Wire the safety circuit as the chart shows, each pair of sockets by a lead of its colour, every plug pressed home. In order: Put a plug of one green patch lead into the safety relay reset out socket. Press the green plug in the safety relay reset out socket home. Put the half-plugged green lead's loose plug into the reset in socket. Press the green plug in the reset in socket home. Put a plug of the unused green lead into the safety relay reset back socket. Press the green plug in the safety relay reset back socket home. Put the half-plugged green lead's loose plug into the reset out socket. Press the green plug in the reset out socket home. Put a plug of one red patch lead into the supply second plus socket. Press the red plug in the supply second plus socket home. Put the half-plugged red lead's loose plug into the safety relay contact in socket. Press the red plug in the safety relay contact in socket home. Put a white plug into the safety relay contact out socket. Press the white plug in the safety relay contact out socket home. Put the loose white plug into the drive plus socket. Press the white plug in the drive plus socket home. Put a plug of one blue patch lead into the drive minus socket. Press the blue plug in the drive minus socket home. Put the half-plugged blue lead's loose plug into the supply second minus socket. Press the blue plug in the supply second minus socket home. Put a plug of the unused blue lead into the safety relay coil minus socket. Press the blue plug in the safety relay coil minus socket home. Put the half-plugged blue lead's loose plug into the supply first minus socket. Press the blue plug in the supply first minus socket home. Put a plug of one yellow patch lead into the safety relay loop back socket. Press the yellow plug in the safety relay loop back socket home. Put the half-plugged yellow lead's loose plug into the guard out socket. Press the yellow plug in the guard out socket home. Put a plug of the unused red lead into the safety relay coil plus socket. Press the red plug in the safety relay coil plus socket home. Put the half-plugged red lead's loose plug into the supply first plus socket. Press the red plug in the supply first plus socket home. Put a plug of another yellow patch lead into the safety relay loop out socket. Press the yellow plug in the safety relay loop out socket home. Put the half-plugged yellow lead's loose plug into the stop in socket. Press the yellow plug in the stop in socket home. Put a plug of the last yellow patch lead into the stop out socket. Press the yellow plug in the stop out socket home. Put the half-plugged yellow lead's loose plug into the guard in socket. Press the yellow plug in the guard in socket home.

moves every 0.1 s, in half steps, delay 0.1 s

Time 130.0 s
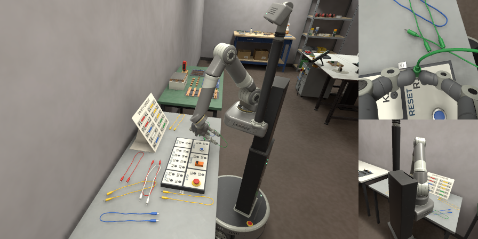C530 R544717569515582556591511459004t500483659i530626656m500511661r470626655e565570550

R496498524482526511500
R499500523482526511500
R499502523480528508500
R499502523481528506500
R496502524483528507500
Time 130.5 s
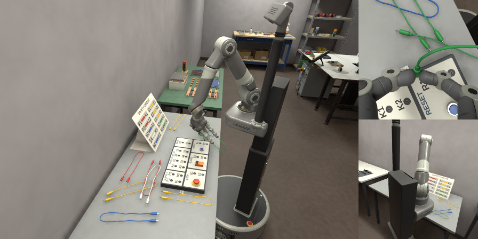C530 R544717575519592536575510435004t500483659i530626656m500511661r470626655e568564564

R499504523483528507500
R499506523482530504500
R499506523482530502500
R497506520485526501500
R501506517489530503500
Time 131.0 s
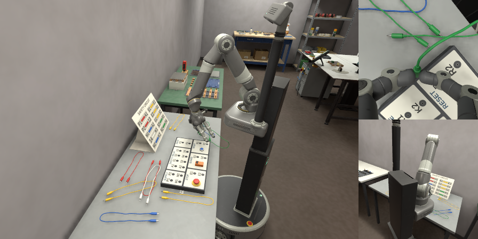C530 R543719581521597515554501416004t500483659i530626656m500511661r470626655e568562578

R501504509501558504500e500500506
R501500503515586507500
R499500497523598508500
R501500498525600508500
R501500503523602508500
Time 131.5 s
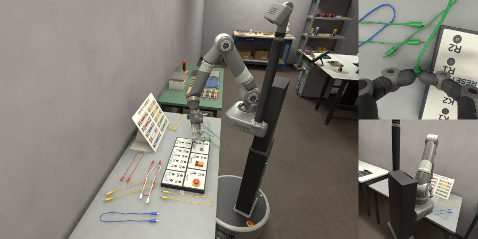C530 R543720583522597508485511402004t500483659i530626656m500511661r470626655e568562578

R502500501523600508500
R500500500523600508500e502504456
R498498499523602508500
R500498500523600508500
R502500501525600508500
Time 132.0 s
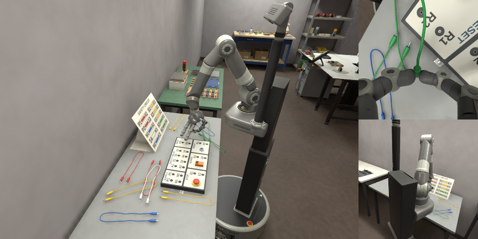C530 R543720583522597507410523464004t500483659i530626656m500511661r470626655e568563567

R502500501525600508500
R501500498523602508500
R500500500523602508500e501512452
R500500500523600508500
R501500498523600508500
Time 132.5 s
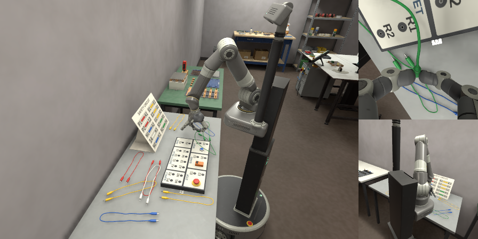C530 R543720583522597508421513560004t500483659i530626656m500511661r470626655e569565555

R500500500525602508500
R500500500525600508500
R500500500522600510500e503526440
R500500500522600510500
R499502502521594507500
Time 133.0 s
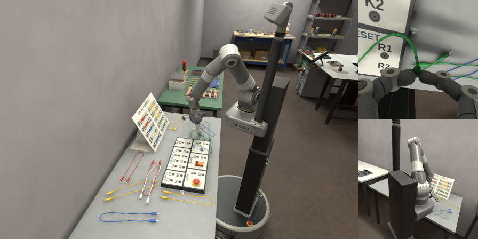C530 R543720583522597507508491599004t500483659i530626656m500511661r470626655e570571540

R500504506508568503500
R499506515494538500500
R499510521486526497500
R498512518484526497500
R496512518485528495500
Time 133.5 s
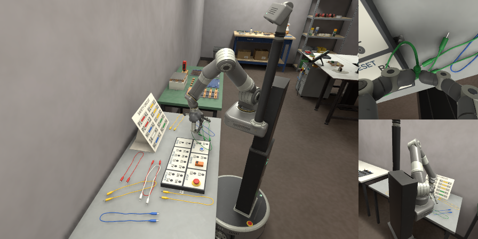C530 R543721586523597496556490582004t500483659i530626656m500511661r470626655e565576539

R499512516483528494500
R500514519484528492500
R499516516484528492500
R499516515484528490500
R500516513485528489500
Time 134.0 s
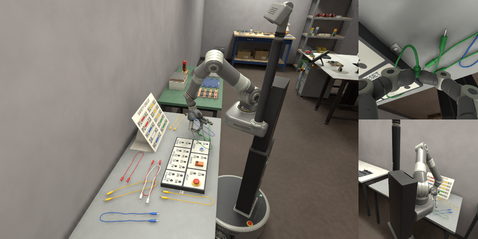C530 R542726589526593474576497565004t500483659i530626656m500511661r470626655e552581552

R500518513485528489500
R499520510485526489500
R499520510485526487500
R499520508486528485500
R500518506486526485500
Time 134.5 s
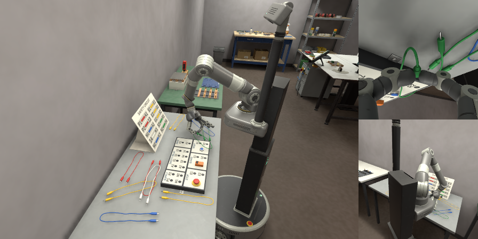C530 R542731592528584454590493543004t500483659i530626656m500511661r470626655e541591566

R501518504487520487500
R501514503491516489500
R502512501492512491500
R502522501495506496500
R499532502
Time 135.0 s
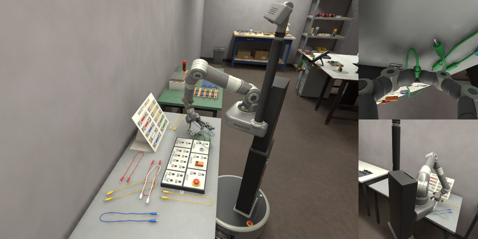C530 R542735592528576442595486528004t500483659i530626656m500511661r470626655e535601576

R500528500
R500518500
R500510500
R500504500
hold
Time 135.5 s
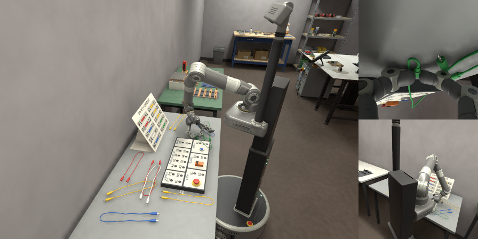C530 R542740592528576442595486528004t500484658i530626656m500511661r470626655e532606578

hold
Rt500494500i500499501m500509499r500498502
Rt500491499m500513498
Rt500489500m500515499r500499501
Rt500490501m500507501
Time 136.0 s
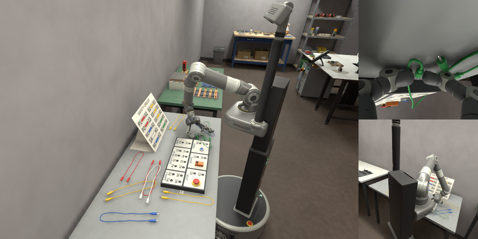C530 R542740592528576442595487528016t500480657i530625656m500519659r470625657e532606578

Rt500492501m500500501
Rt500494502
hold
Rt500497503
R498484499
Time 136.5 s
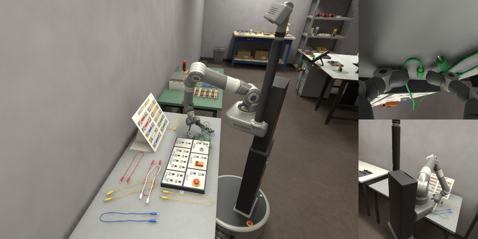C530 R542740592528576442595487528025t500474656i530625656m500522660r470625657e532606578

R498452499t500498503
R500434500494494506500t500502501
R502438501484484516500t500504500e525450521
R501446504480480521500t500504499
R500448506480478523500
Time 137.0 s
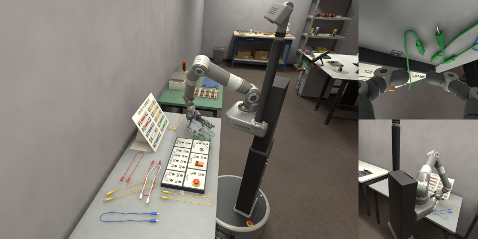C530 R542727593526574439593497536024t500474659i530625656m500522660r470625657e537596579

R497448508479478525500
R497450509479480525500
R496454513480482523500
R494458517482484521500
R496470513481472532500
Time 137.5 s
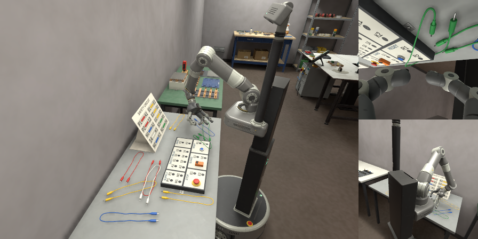C530 R541713595522568430582526551023t500476658i530625656m500522660r470625657e545585591

R498488506479452550500
R499498502478440564500
R500500500478436571500
R500500500478436573500
R500500500478438571500
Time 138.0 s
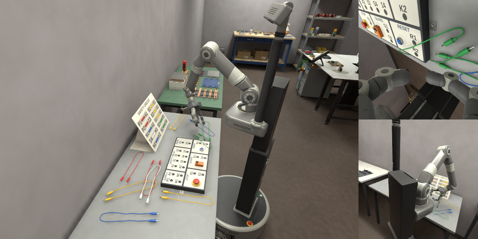C530 R541710596522566428522569569023t500476658i530625656m500522660r470625657e552580604

R500500500479436569500
R500500500480436571500e523494533
R500500500480436571500
R502500501478436571500
R502500501478436571500
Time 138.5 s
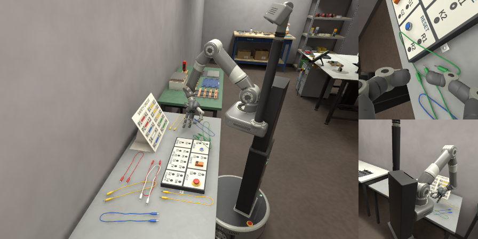C530 R541710596522566428435565539023t500476658i530625656m500522660r470625657e559578615

R500500500478438571500
R497504508480450559500
R494512519483470537500
R490524522485482525500
R492538518484484524500
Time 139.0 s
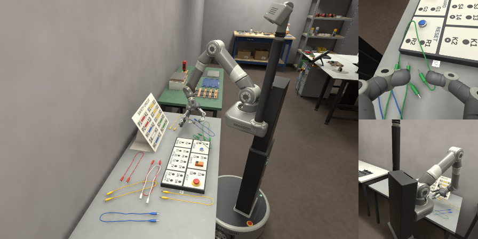C530 R540712599521564426403523492023t500476658i530625656m500522660r470625657e565580627

R496546511483486526500
R499550510483486526500
R500548506485486527500
R499546504485488525500
R499540502489492521500
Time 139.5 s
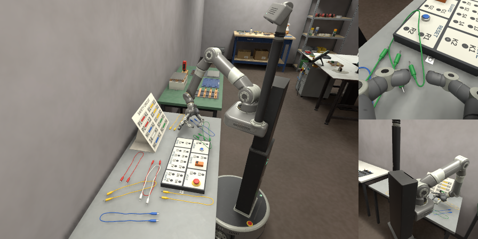C530 R538725601518555419403495476023t500476658i530625656m500522660r470625657e564595641

R500530500492494516500
R502518501494496511500e499520510
Re497508501
hold
hold
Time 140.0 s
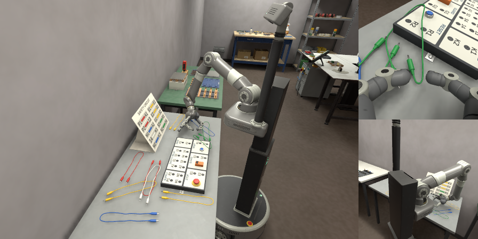C530 R538731602515552416405483472023t500476658i530625656m500522660r470625657e565604648

hold
R507516485501502498500
R514532471503504499500
R515534467502506501500
R514528471500508500500
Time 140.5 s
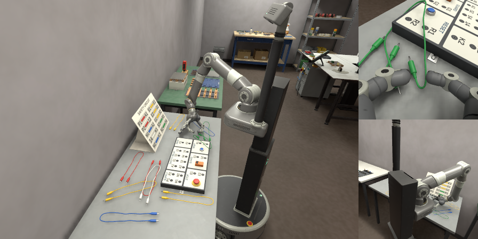C530 R540735597514552416405484474023t500476658i530625656m500522660r470625657e564606648

R511524479500508500500
R507522485502506501500
R505524491
R501526496t500495504
Rt500494505
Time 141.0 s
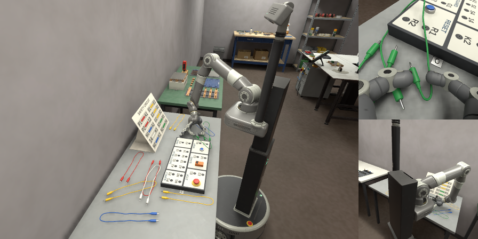C530 R542738593511553416403488479018t500480654i530625656m500522660r470625657e563607648

Rt500493506
Rt500492506
Rt500492506
R502520501t500491506
R501514503t500491506
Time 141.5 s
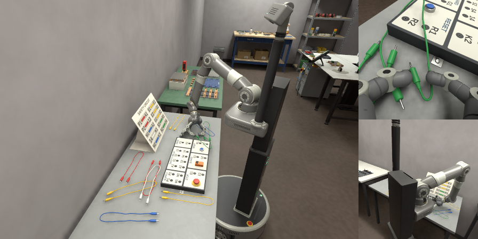C530 R542738593511554417403489480021t500478657i530625656m500522660r470625657e563607647

R499504502
R499498502
Rt500498501
Rt500499500
R499502502499500504500t500501499
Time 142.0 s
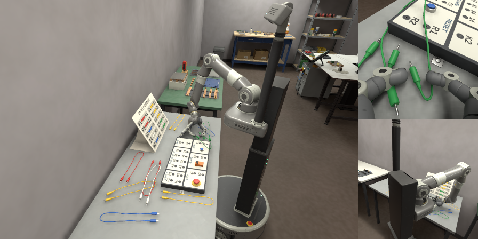C530 R542739593510553416403486479027t500472661i530625656m500522660r470625657e564608649

Rt500502499
Rt500503499
Rt500503499
Rt500503498
Rt500503498
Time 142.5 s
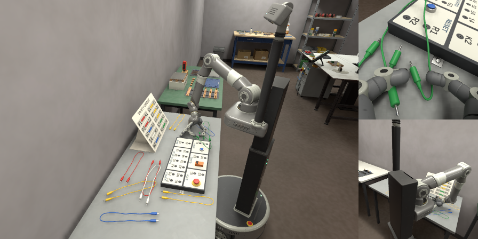C530 R543739593510553416403485479024t500474659i530625656m500522660r470625657e564608649

hold
Rt500502499
hold
hold
hold
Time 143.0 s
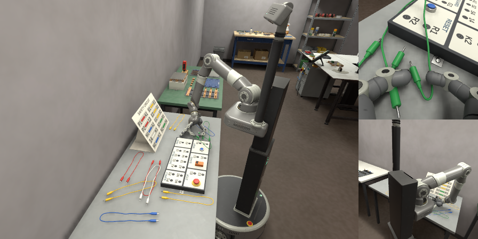C530 R543739593509553416403484479022t500477657i530625656m500522660r470625657e565608649

hold
R500504500
R500506500
R499506502t500499501
hold
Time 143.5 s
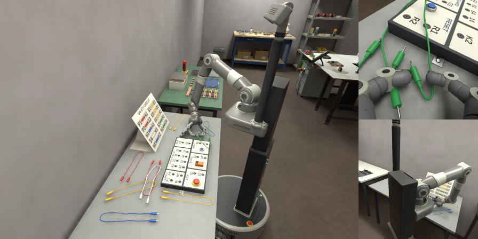C530 R543739593510553416403485479021t500478657i530625656m500522660r470625657e564608649

hold
hold
Rt500498501
hold
hold
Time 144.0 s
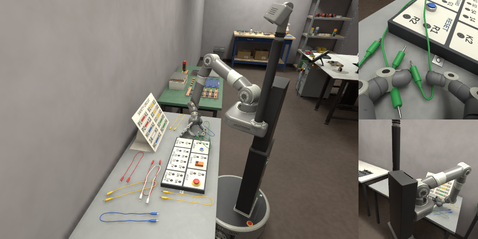C530 R543739593510553416403485480021t500477657i530625656m500522660r470625657e564608649

hold
Rt500498501
hold
Rt500497502
hold
